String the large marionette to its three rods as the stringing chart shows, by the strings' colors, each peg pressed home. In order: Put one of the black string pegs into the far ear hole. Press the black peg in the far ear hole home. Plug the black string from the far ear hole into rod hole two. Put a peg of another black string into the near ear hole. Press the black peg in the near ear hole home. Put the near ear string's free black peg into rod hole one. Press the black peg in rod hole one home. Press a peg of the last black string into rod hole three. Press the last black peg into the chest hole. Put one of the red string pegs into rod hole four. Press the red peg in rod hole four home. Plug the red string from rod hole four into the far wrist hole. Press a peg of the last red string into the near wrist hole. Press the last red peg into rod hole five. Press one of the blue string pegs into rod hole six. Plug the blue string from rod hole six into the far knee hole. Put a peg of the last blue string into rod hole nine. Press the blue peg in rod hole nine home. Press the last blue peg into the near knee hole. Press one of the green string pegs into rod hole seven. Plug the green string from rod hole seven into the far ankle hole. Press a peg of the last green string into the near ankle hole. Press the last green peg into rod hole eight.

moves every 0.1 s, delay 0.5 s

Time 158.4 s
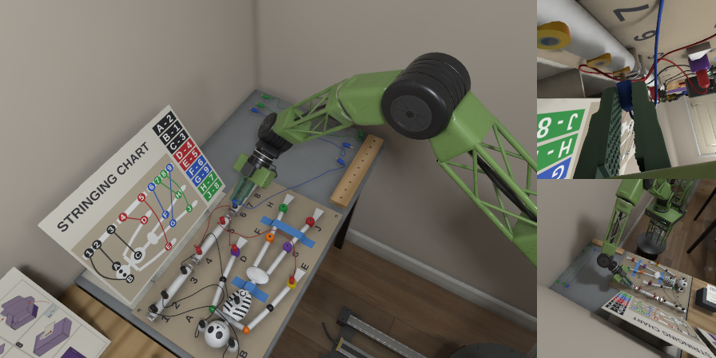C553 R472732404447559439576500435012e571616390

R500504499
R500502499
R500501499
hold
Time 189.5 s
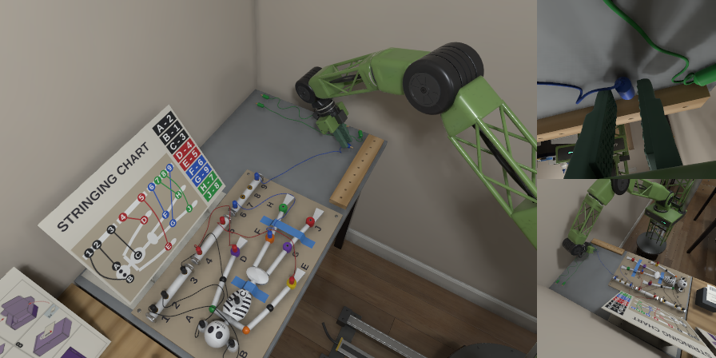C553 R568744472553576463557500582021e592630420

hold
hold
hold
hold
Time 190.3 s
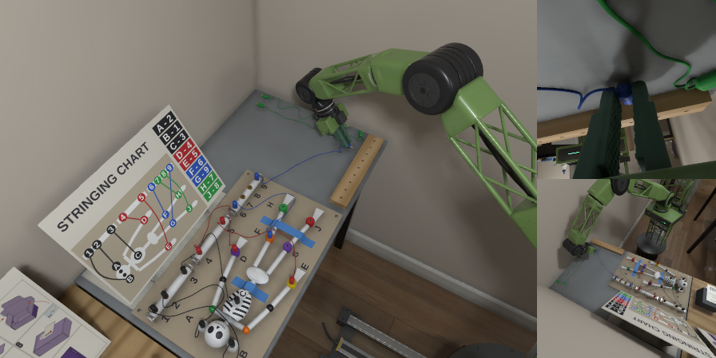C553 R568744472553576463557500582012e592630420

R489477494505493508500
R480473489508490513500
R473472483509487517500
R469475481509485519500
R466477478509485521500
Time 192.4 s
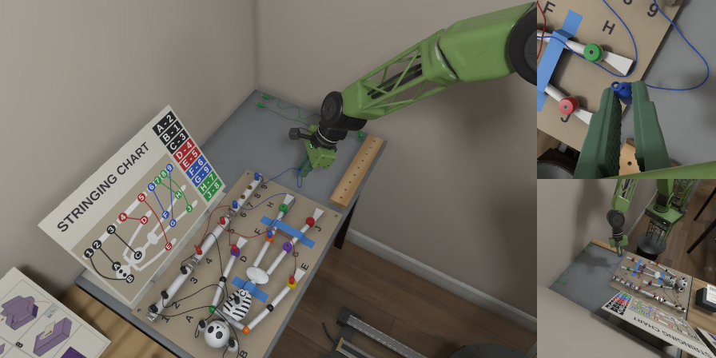C553 R518715415457590492478499598012e602571370

R489514449493489514500
R490516452493490513500
R493516465494492510500
R495513479496495507500
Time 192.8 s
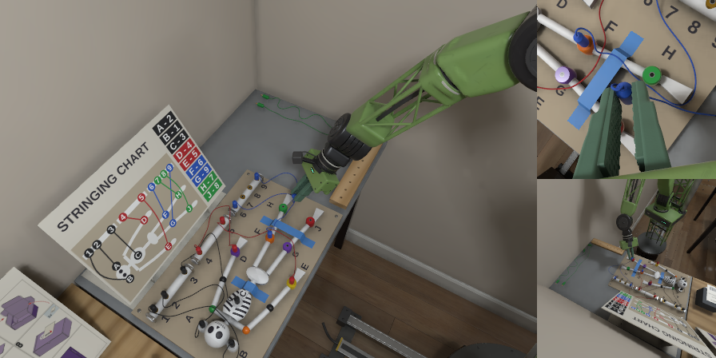C553 R513719395444580480466499594012e599572367

R499509491498497504500
hold
R500500500
hold
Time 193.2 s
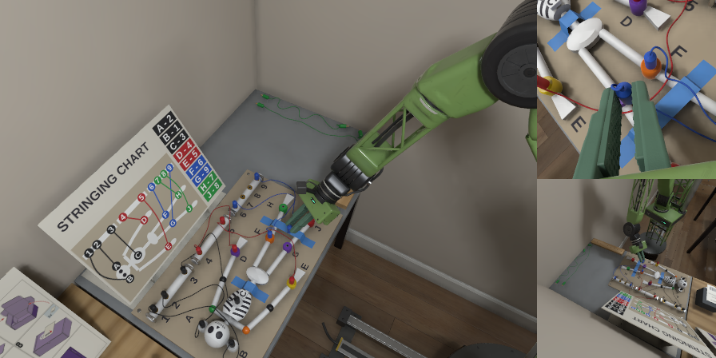C553 R509725375435567465453500588012e591578367

hold
hold
R500504500
R500508500499500501500
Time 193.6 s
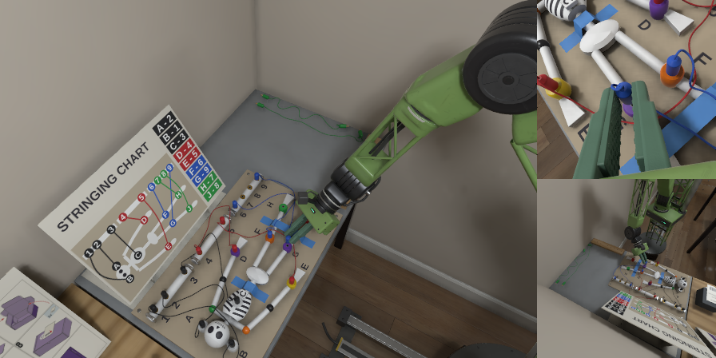C553 R509727373433564463451500587012e589581369

R500510500
R500509500
R500508499
R500509500
R500509500
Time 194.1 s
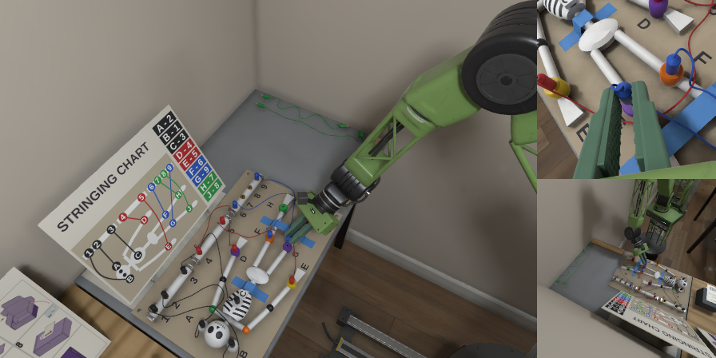C553 R509729373433564462451500587012e588582370

R500509499
R499510499
R499509499
R499508499
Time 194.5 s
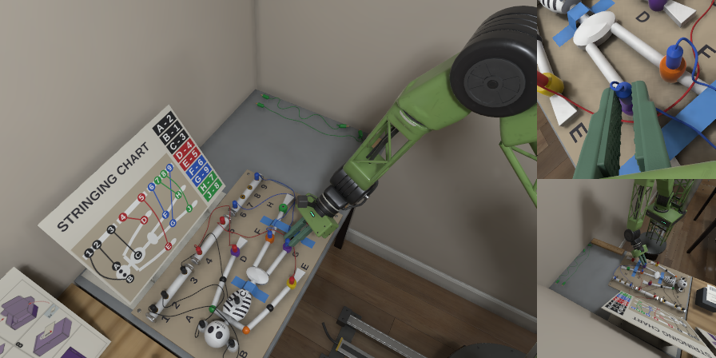C553 R509732373432563462451500587012e585585372

R500507499
R500504500
R501501500
R501500500
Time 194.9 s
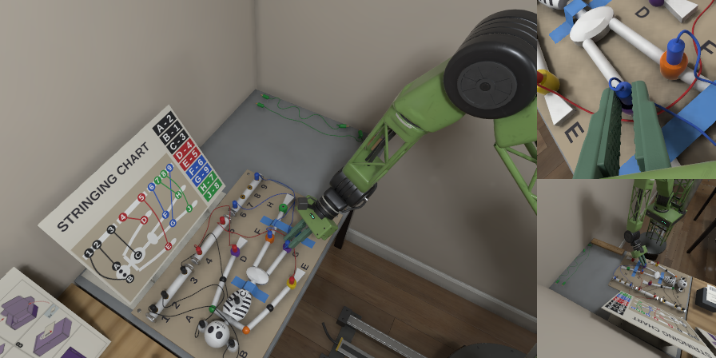C553 R509734373432562462451500587012e584586373

hold
hold
R500500500500500499510
R500500500500500499509
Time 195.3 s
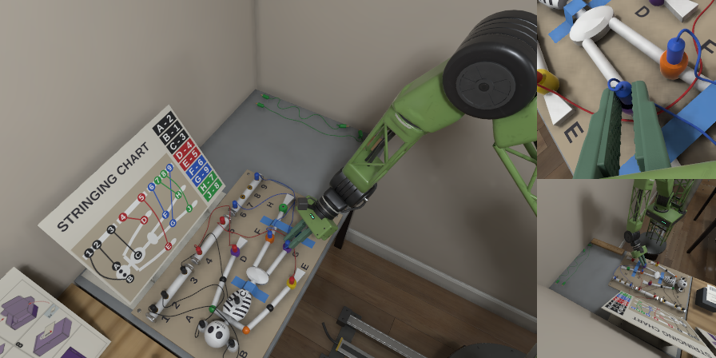C553 R509734373432563462451500587012e584586372

hold
hold
hold
hold
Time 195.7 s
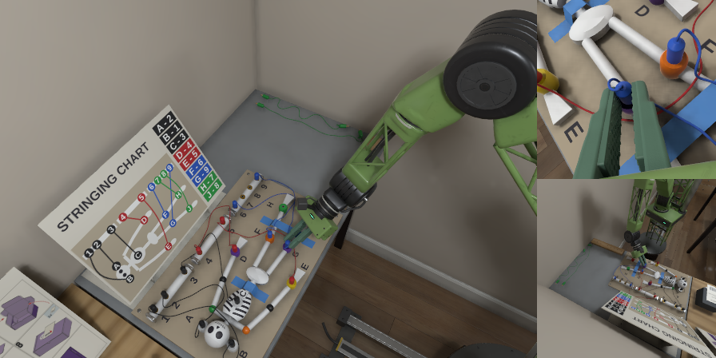C553 R509734373433563462451500587015e585586372

R505494503
R509488509500501500500
R511480522500503500500
R509477535500504500500
R499479548501506500500
R486486556501507499500
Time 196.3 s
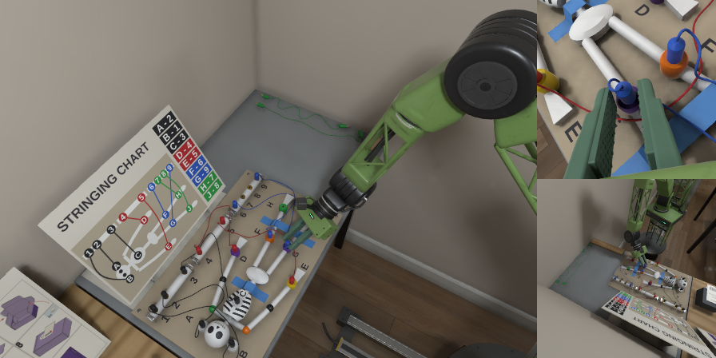C553 R509734373433564462451500587021e586585372

R479491558500507499500
R479492558500508500500
R479493558501508500500
R480492559501509499500
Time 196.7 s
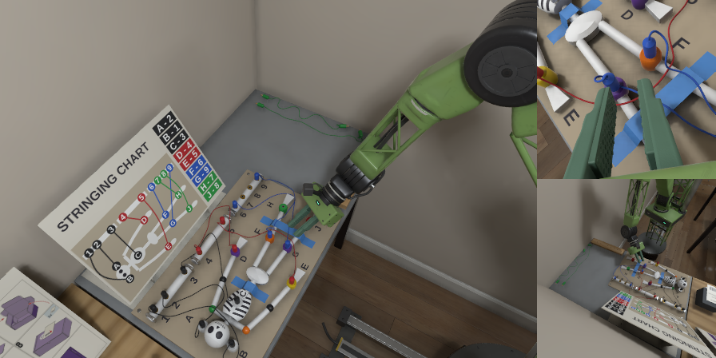C553 R513725385431564465455500589021e595580376

R482492560500509499500
R483493560500509500500
R485495561501510500500
R486495560501511499500
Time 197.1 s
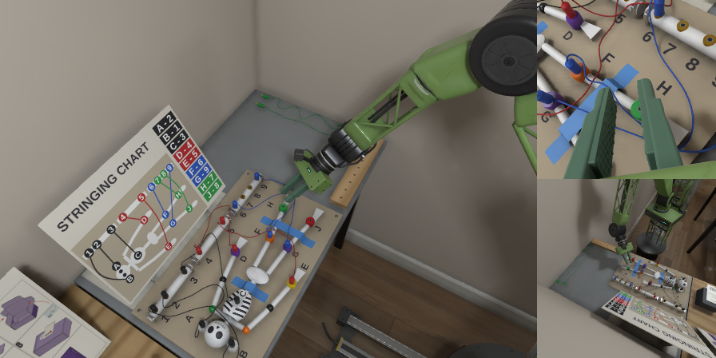C553 R504721410429565473465500594021e596584384

R487497561501512499500
R488499562500513499500
R489503562500514499500
R491504562501514499500
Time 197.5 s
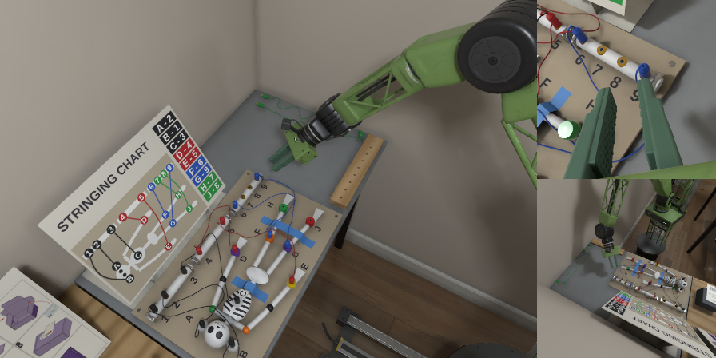C553 R497718436427566483478501597021e597591392

R493507563501515499500
R494511562500516499500
R494515561500517499500
R496517560501517499500
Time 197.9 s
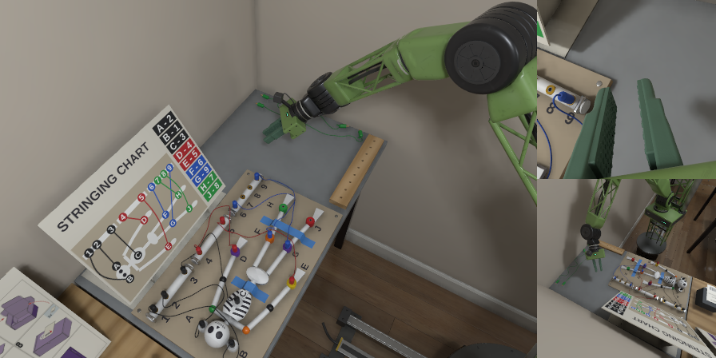C553 R491717463426568496495501600021e596600401

R498519559500518499500
R499521556500518499500
R499523549500516499500
R499524541500514499500
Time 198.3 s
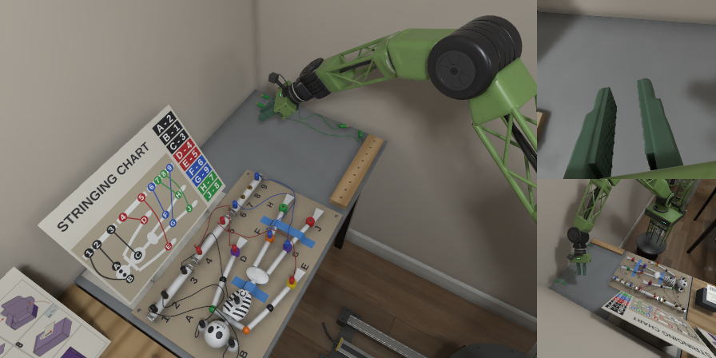C553 R489720490429569512517501598021e594613410

R500521528500511499500
R500517514500507499500
R500509505501503500500
hold
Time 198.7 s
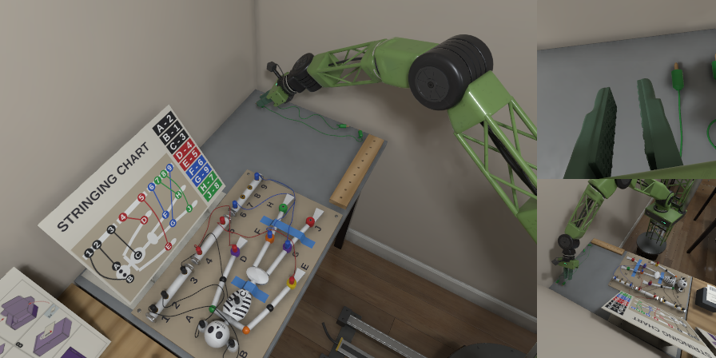C553 R488728515436571529542501591021e591629419

hold
hold
hold
hold
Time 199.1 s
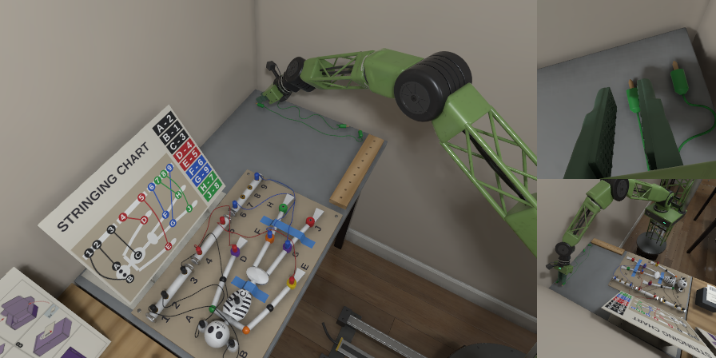C553 R488736525441572537553500585021e589637422

R499506500500499500500
R499512501500498501500
R499515501501498501500
R500513500
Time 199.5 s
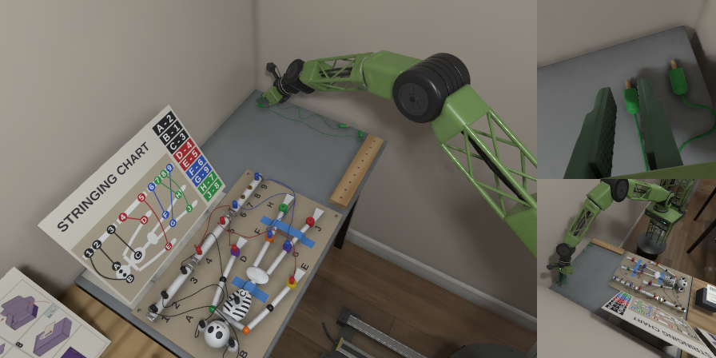C553 R488737526441571538554500584021e589637422

R500510500
R500507501
R500503500
hold
hold
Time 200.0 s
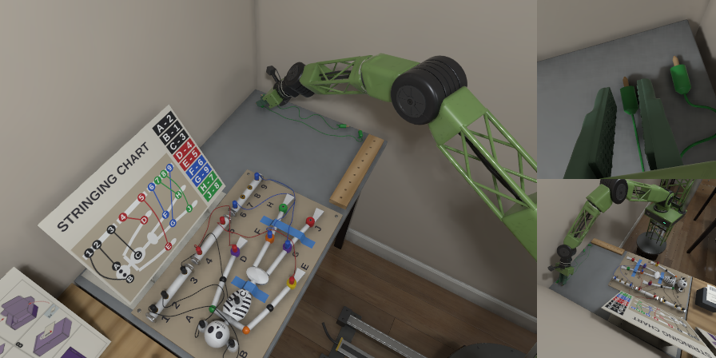C553 R488741526439570537552500586021e588641423

R500501500500500500479
hold
hold
hold
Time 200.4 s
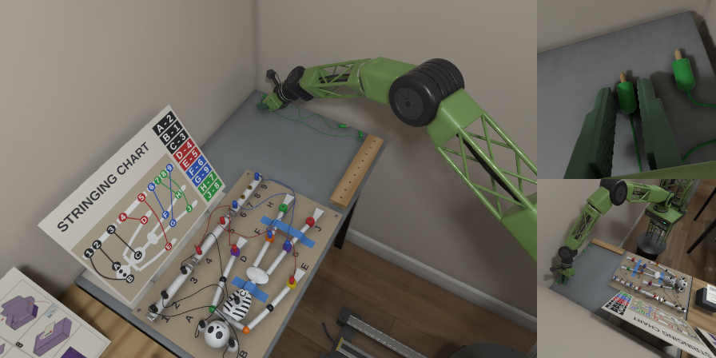C553 R488744526439570537552500586021e588642423

hold
hold
hold
hold
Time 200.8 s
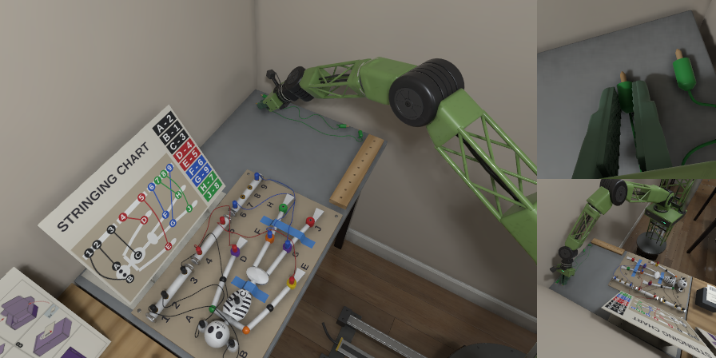C553 R488744526439570537552500586013e588642423

R502494499499500499500
R505486496498501498500
R512476489497503496500
R520471481496505493500
R527466473495507491500
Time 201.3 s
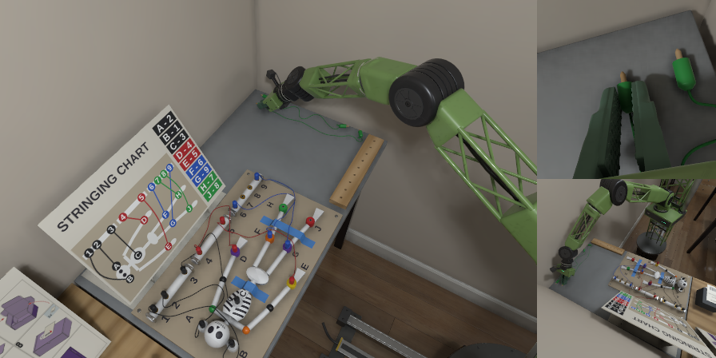C553 R488744526439570537552500586012e588642423

R530467467493508490500
R531468462491509489500
R530469458490509488500
R527470453489510487500
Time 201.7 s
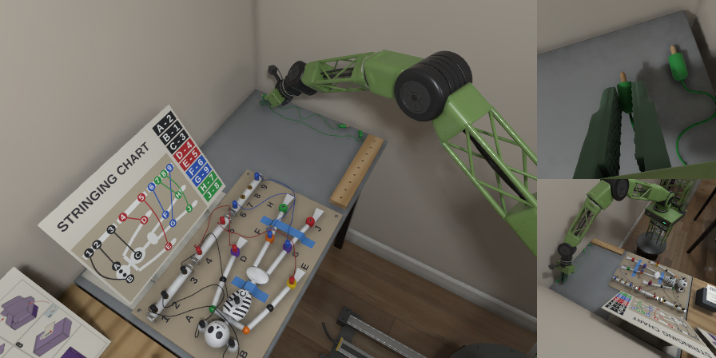C553 R493735521445575536555500583012e590631419

R523471449487512487500
R516473445486512487500
R509476443485512486500
R498481441483513486500
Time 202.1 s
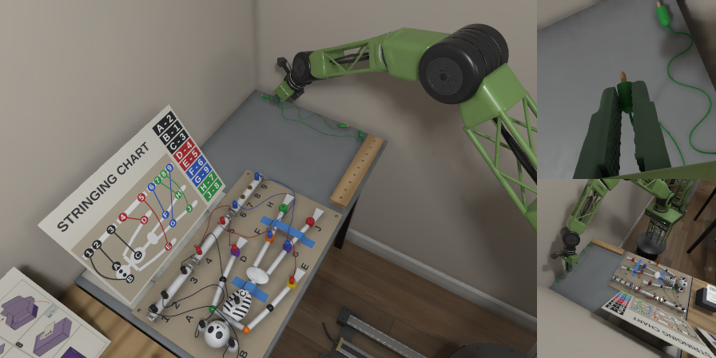C553 R506721505461586533565500576012e594609407

R488484440483514487500
R480488440482513489500
R474491441482513490500
R469495444481513491500
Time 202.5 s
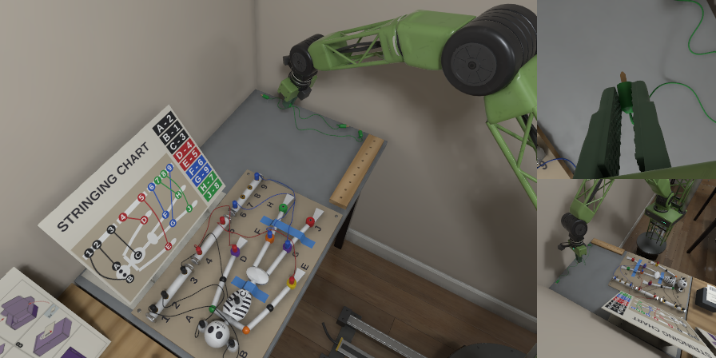C553 R513709482483597520578500563012e594595395

R465497445481512492500
R463501447481512493500
R461504448481512494500
R460509449480513495500
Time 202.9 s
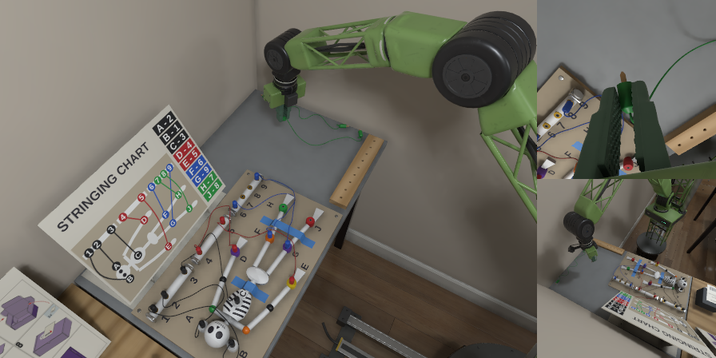C553 R506703457502600497589500545012e585597387

R461514450479513496500
R467525454479513497500
R475535461479514498500
R488542474481512499500
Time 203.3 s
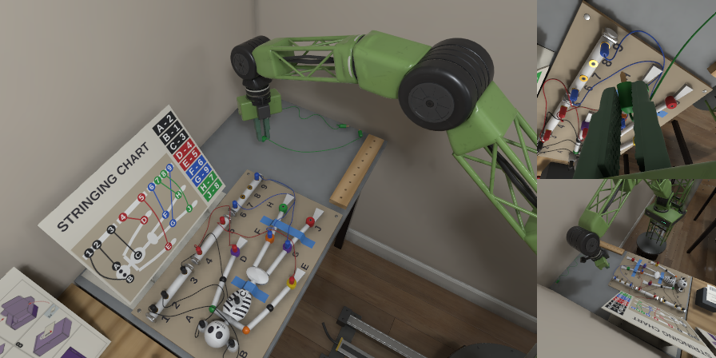C553 R491702434510595470596499528012e572610385

R499543486485509500500
R503534494491506501500
R502522498495503501500
R500510500
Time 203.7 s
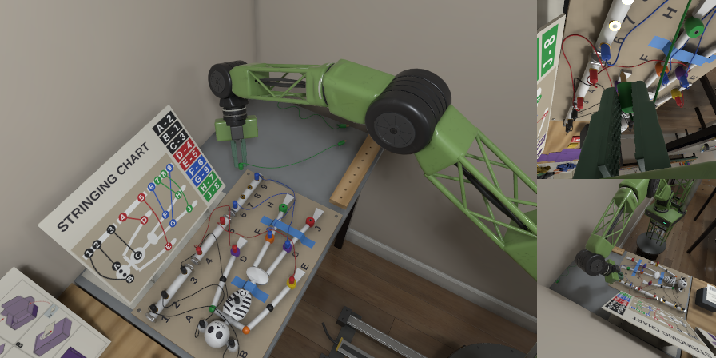C553 R477712414506581442600499509012e562626387

hold
hold
hold
hold
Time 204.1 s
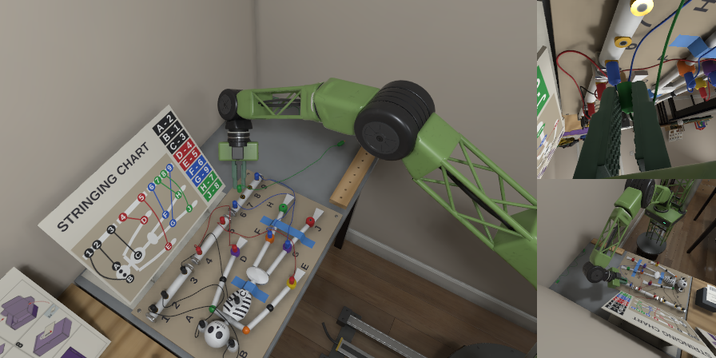C553 R477727411499571430600500499012e561634392

hold
hold
hold
hold
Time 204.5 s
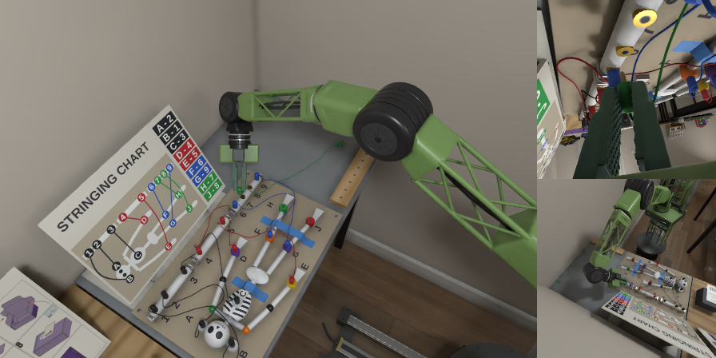C553 R477727411499571430600500499012e561635392

hold
hold
hold
hold
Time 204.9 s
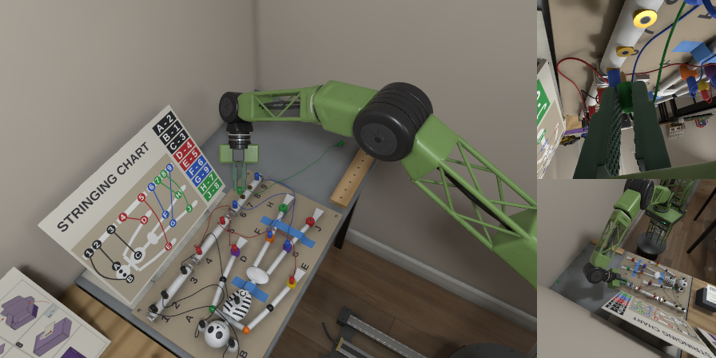C553 R477727411499571430600500499012e561635392

hold
R502501501
R504503502
R504505503
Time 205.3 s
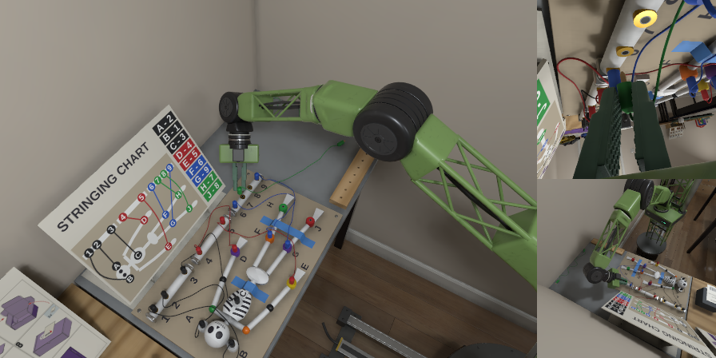C553 R477727411499571430600500499012e561635392

R502506502
R501508502
R501509501
R501509500
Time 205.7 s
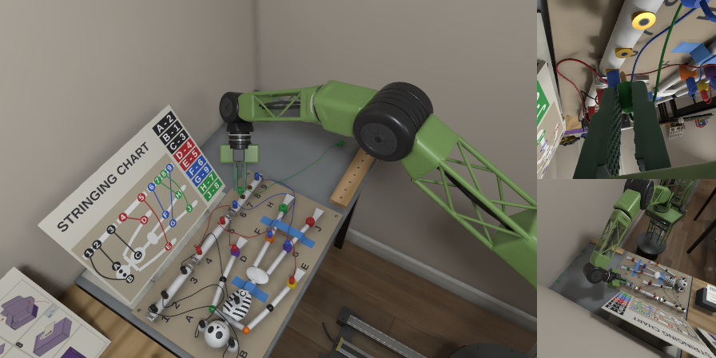C553 R478728411499571430600500499012e561634392

R501508500
R500510500
R500511499
R500511499
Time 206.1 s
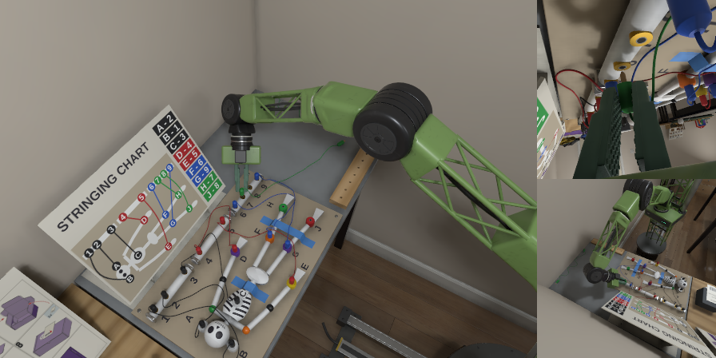C553 R479731412499571429600500499012e561636393

R500512498
hold
R500508499
R500505499
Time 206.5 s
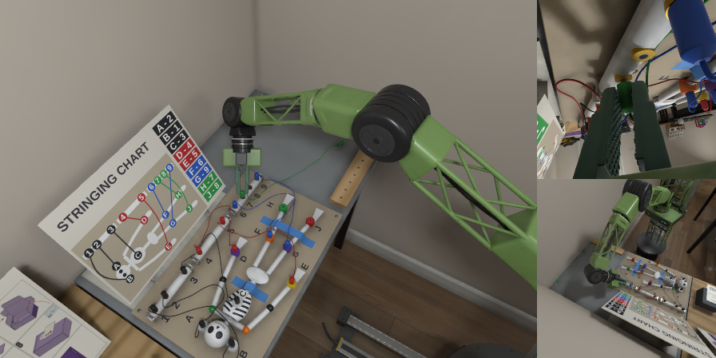C553 R479733412499570429600501499012e561638394

R500502500
R500501500
hold
hold
R500501500500500500510
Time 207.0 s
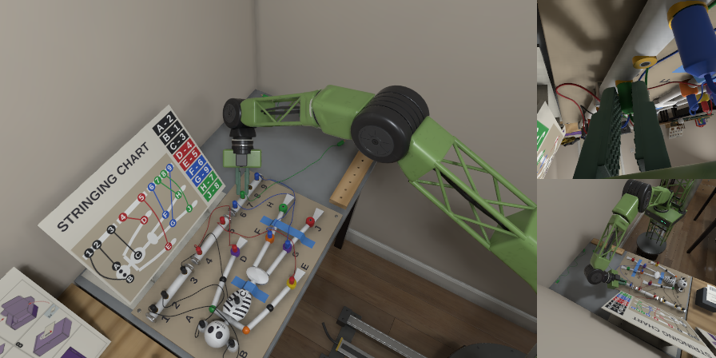C553 R479734412499570429600500499012e561638394

R500501500500500500509
hold
hold
hold
hold
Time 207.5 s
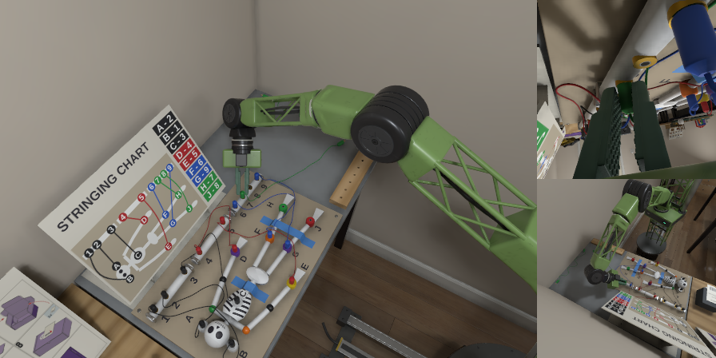C553 R479735412499570429600500499016e561638394

R500495504501501500500
R500489511502501500500
R501481522507502500500
R502477530512504499500
R507478532519505499500
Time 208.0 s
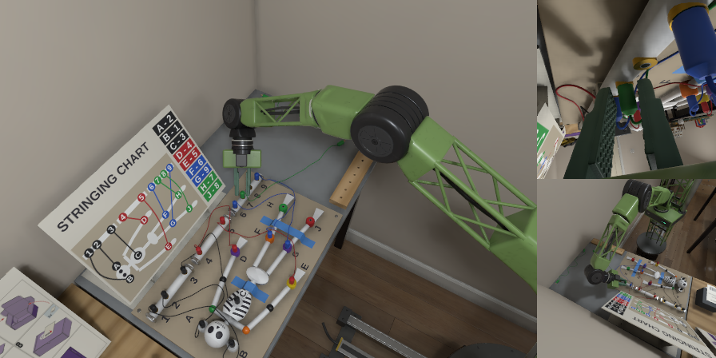C553 R479735412499571429600500499021e561638394

R511486531524507498500
R517488527525507497500
R523489525523507497500
R530488524522506497500
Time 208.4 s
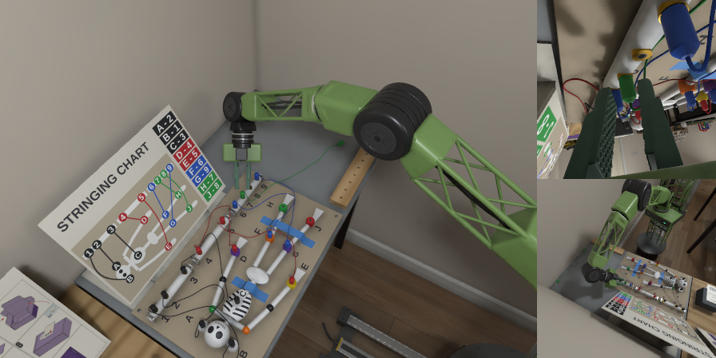C553 R479729419498576435600500497021e564633395

R537484524521505496500
R541481523519505496500
R545480523518505496500
R548480523517505496500
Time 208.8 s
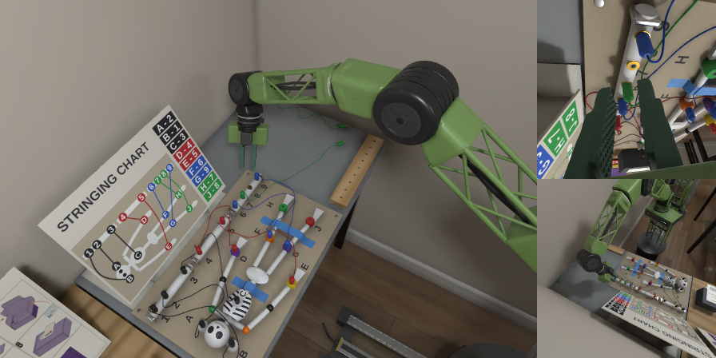C553 R485722432495593463599500487021e571614389

R550482523516505495500
R552486522517505494500
R551490520518505494500
R546496517517505494500
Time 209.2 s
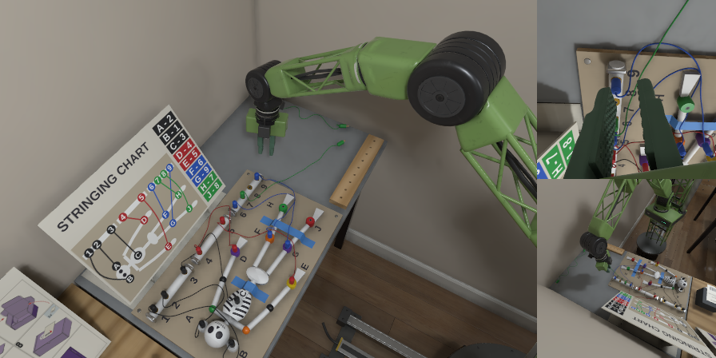C553 R501715443498600492598500478021e583595382

R538503515515505494500
R525508510511504495500
R514508505507502497500
R506506502
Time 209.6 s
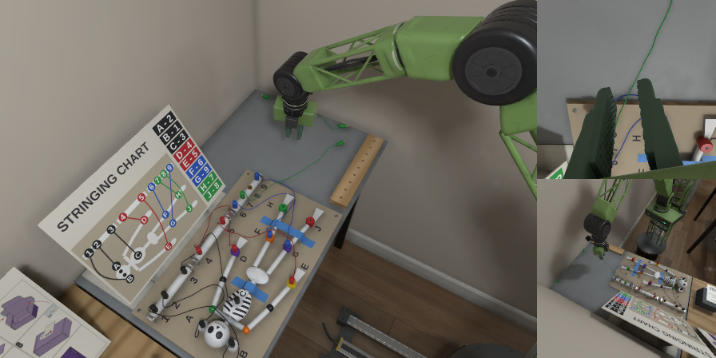C553 R523708453505598517596500471021e594582377

hold
R501501500
hold
hold
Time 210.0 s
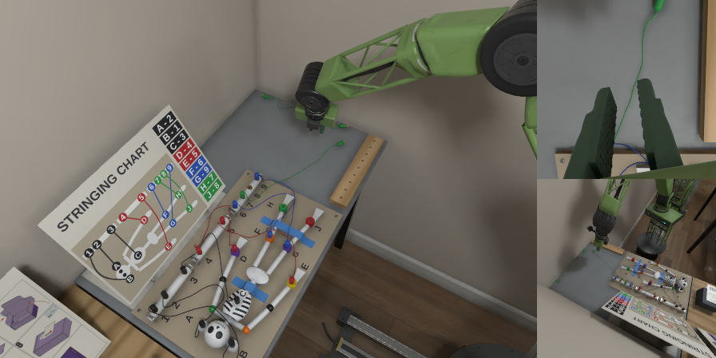C553 R537709458513593535594500465021e597579376

hold
R503503503502503499500
R509508507503507499500
R519518515504512498500
R529526523506516497500
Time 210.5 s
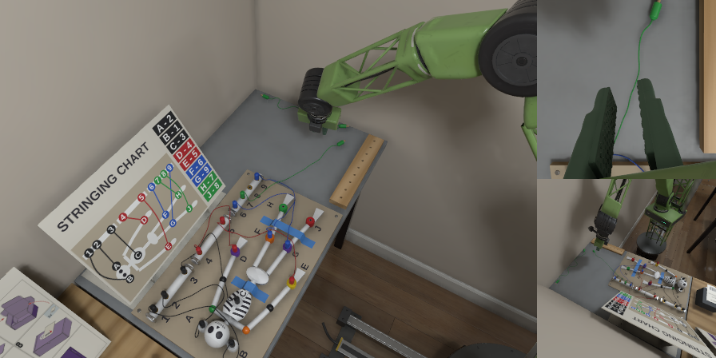C553 R538710458514592536594500465021e596579376

R534533528507520495500
R536534529508523494500
R534535526507522494500
R527534520506519494500
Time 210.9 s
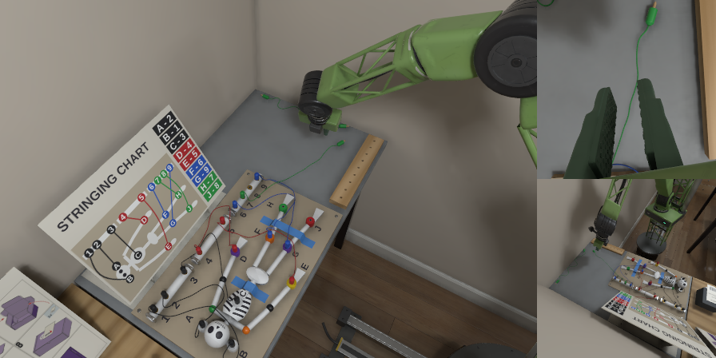C553 R542713462519590538589500455021e595582379

R517527511504512496500
R507520505502506498500
R502508501
R500504500
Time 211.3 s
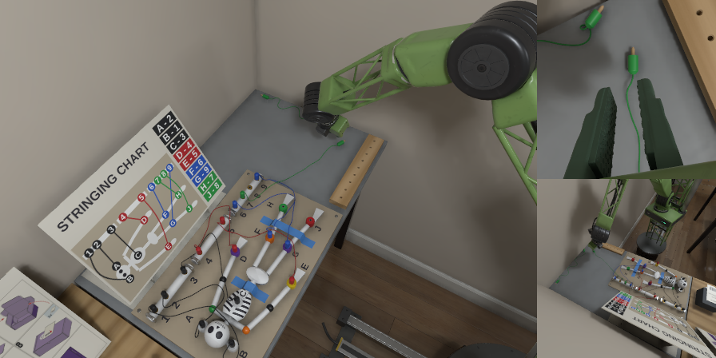C553 R557728474538584538571500429021e592595391

hold
hold
R500506500
R500511501500501499500
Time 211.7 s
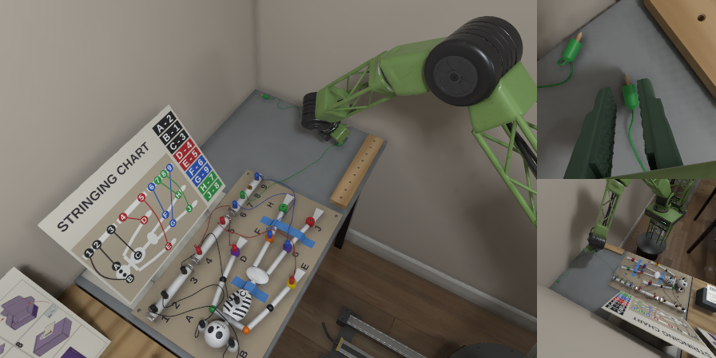C553 R562737477546581536561500421021e589603397

R500514501
R500513500
R500510500
R500507500
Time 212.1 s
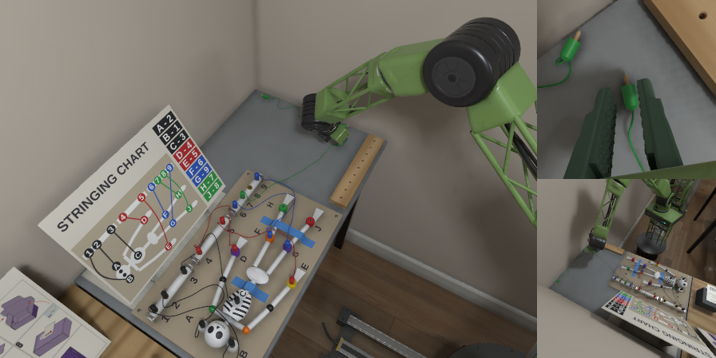C553 R562738477546581536562500421021e588603397

R500503500
hold
hold
R500500500500500500479
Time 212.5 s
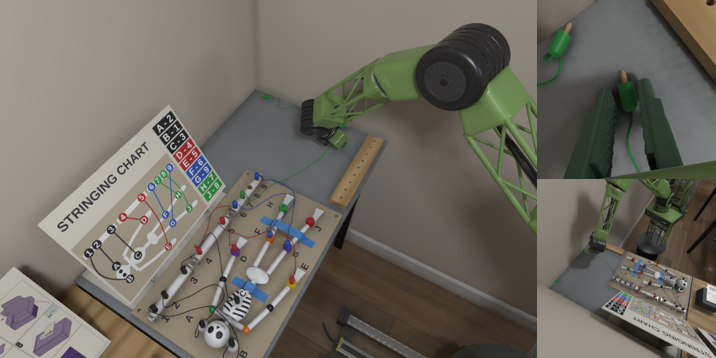C553 R562744477547581536561500421021e586607399

hold
hold
hold
hold
hold
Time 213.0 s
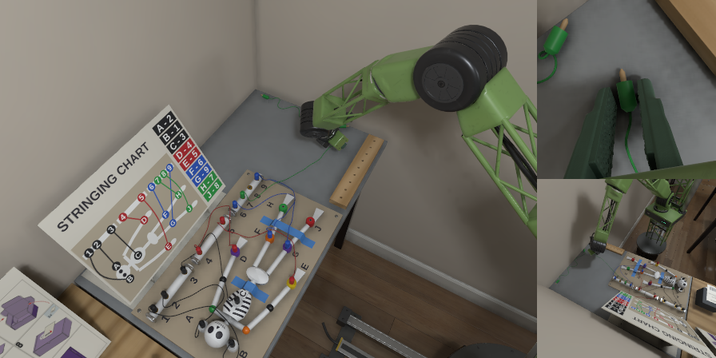C553 R562744477547581536561500421021e586608399

hold
hold
R499493499499499501500
R496484496498498503500
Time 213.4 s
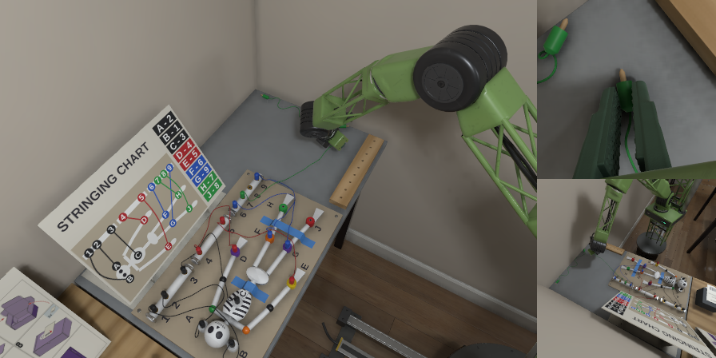C553 R562744477547581536561500421012e586608399

R489474488494496508500
R480469478489493513500
R473469469485490517500
R468473463482488518500
R466478460481489518500
